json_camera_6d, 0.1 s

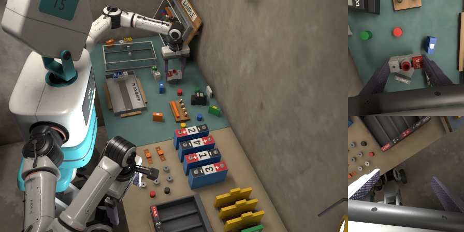R -145 258 992, -6 66 75, -40 67 -63, 128. L 1 -215 1671, -4 66 75, -96 18 -21, 75. Base. Camera 1187, 6 -66 -75
{"right": {"position": [-0.145, 0.258, 0.992], "rotation": [0.915, 0.334, -0.227, -0.400, 0.669, -0.627], "gripper": 0.128}, "left": {"position": [0.001, -0.215, 1.671], "rotation": [0.275, 0.732, -0.623, -0.960, 0.179, -0.213], "gripper": 0.075}, "base": [0.000, 0.000, 0.000]}

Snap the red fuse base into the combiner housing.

{"right": {"position": [-0.145, 0.258, 0.992], "rotation": [0.915, 0.333, -0.228, -0.399, 0.669, -0.627], "gripper": 0.128}, "left": {"position": [-0.053, -0.218, 1.665], "rotation": [0.275, 0.729, -0.627, -0.960, 0.171, -0.223], "gripper": 0.067}, "base": [0.000, 0.000, 0.000]}
